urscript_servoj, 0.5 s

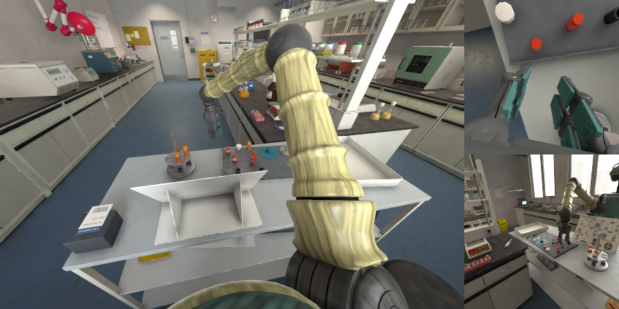R joints 135 29 12 76 -37 -70 -27, 834 -471 162, -12 -8 -99, -55 84 0, 41. Torso joints 593. Base. Head -37 36. Camera 121 -53 607, 65 -49 -59, -60 -80 0
servoj([2.3491, 0.5025, 0.2106, 1.3347, -0.6444, -1.2160, -0.4778])
rq_move(161)
set_torso([0.593])
set_base([0.000, 0.000, 0.0000])
set_head([-0.6461, 0.6270])

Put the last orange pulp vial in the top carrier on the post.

servoj([2.3633, 0.6181, 0.1294, 1.3421, -0.7534, -1.1888, -0.7019])
